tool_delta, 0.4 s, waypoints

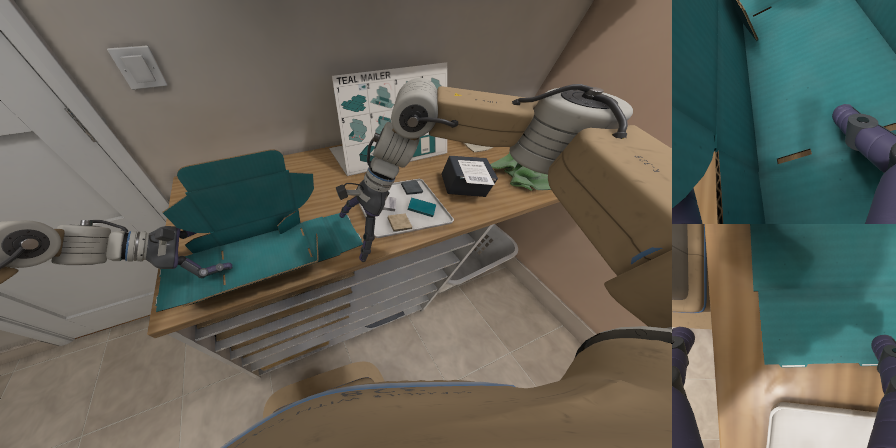R 42 443 354, -30 95 -14, -30 4 95, 126, tips 0 -74 146, 0 74 146. L -269 453 313, 77 54 34, 19 31 -93, 71, tips 0 44 146, 0 -43 146. Base. Camera 482, 0 76 65, 100 0 0

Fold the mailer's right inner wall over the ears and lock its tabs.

R462475497502474504500t500500500i500499500 L493505505500498503485t500499501i500514499 B500500500
